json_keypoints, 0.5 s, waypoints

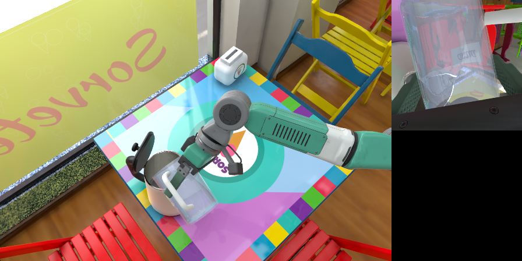R 640 -197 1027, 68 -1 -73, 72 22 66, 95. Base. Camera 755 38 1677, -31 -43 -85, -77 64 -4
{"arm": {"points": [557.9, -195.6, 1114.7, 598.2, -209.8, 988.7, 680.8, -184.5, 1064.8]}, "base": [0.0, 0.0, 0.000]}

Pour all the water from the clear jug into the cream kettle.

{"arm": {"points": [556.8, -211.6, 1116.5, 602.8, -208.2, 994.6, 675.3, -194.9, 1064.8]}, "base": [-0.2, 0.0, 0.000]}
